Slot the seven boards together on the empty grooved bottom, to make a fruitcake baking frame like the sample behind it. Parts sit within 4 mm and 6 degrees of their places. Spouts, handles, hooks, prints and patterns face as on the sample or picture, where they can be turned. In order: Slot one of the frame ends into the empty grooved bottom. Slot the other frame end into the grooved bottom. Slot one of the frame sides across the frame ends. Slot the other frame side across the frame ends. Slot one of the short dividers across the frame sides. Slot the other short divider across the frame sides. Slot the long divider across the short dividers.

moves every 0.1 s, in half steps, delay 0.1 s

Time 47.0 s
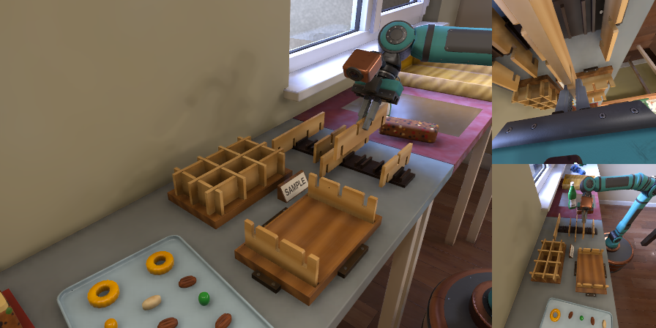C530 R572596459461582457574500433008

R401486388
R401492385
R401496385
R401496385
R401498385
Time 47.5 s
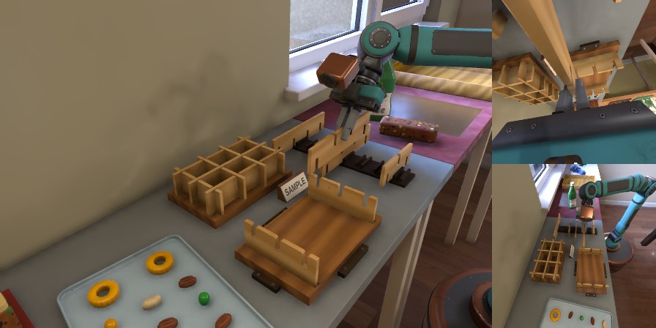C530 R553594438461582457574500433008

R399498386
R399500386
R401502388
R406504394
R415506401
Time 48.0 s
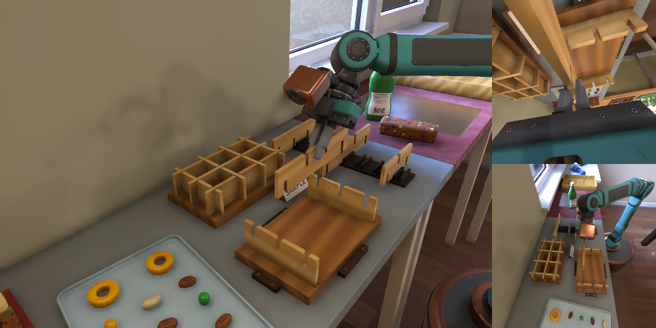C530 R533594417461582457574500433008

R430512417
R444516432
R463518453
R477518472
R491512487
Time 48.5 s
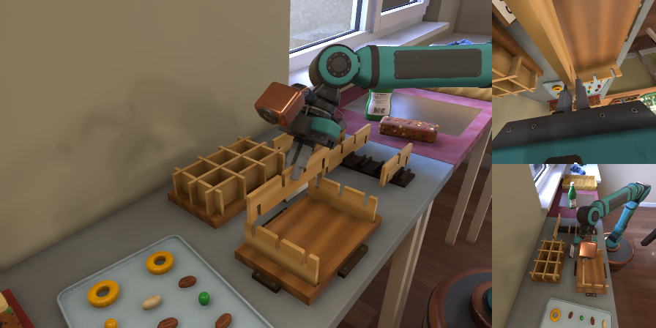C530 R521598403461581457574500433008

hold
hold
hold
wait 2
R503500500
R503504500
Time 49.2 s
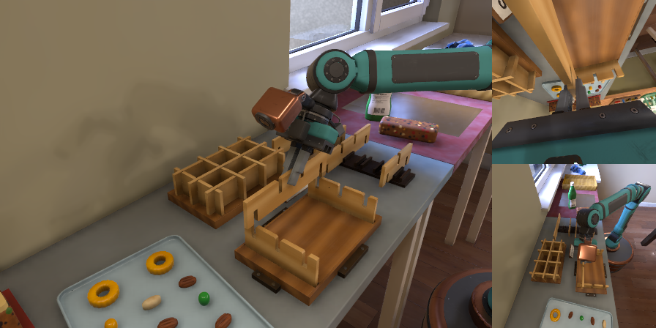C530 R520599402461581457574500433008

R503508500
R503512500
R503512500
R503512500
R503512500
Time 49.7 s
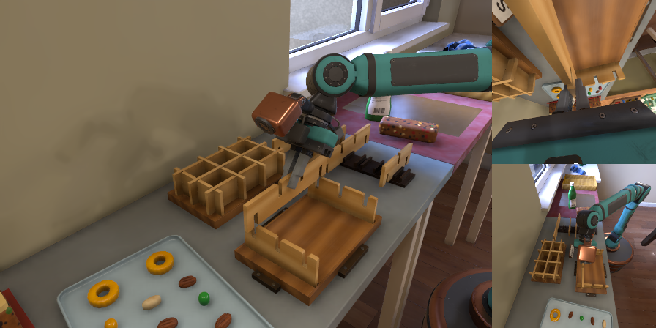C530 R520602402461581457574500433008

R503512500
R504512499
R504512499
R504512499
R503514500
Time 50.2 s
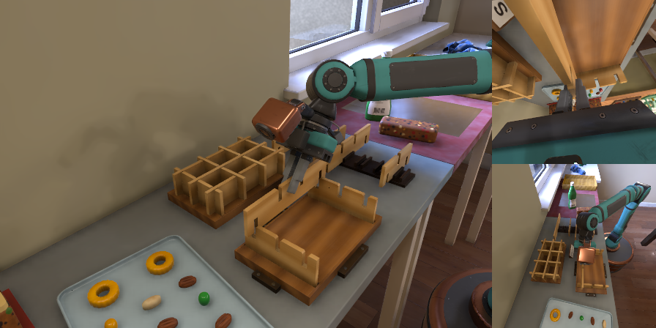C530 R520604402461581457574500433008

R503512500
R503512500
R503512500
R503512500
R503514500
